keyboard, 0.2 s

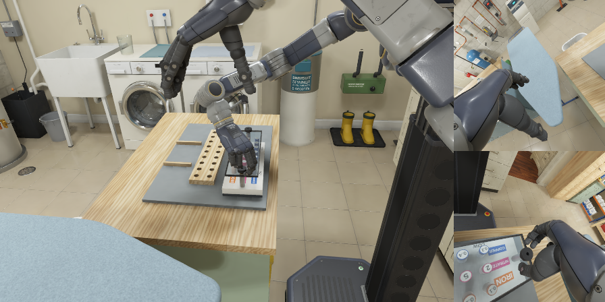R 21 514 777, 0 100 1, 62 0 -79, 38, tips 15 20 124, 24 73 125, 6 73 125, -10 40 66, -22 39 60. L -31 156 464, 0 100 0, 99 0 -15, 96, tips 15 12 123, 21 -106 124, 4 -106 125, -13 -107 122, -28 -104 102. Base. Camera 627, -2 50 86, 100 5 0

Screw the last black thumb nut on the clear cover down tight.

R> f1 q24
